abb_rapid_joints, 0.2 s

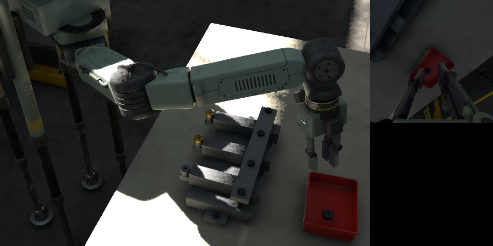R joints 22 109 -83 65 -82 94 -114, 871 137 124, 20 3 -98, 36 93 11, 31. Torso joints 583. Base. Camera 1134 -553 895, -50 51 -70, 72 70 0
MoveAbsJ [22.0,108.7,-83.4,64.6,-82.4,94.2,-113.6], vmax, fine, tool0;
g_MoveTo 31.0;
Set_torso [582.9];
Set_base [0.0,0.0,0.0];

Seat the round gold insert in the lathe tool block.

MoveAbsJ [26.7,109.6,-80.9,78.9,-80.7,93.2,-106.0], vmax, fine, tool0;
Set_base [-0.2,0.1,0.0];
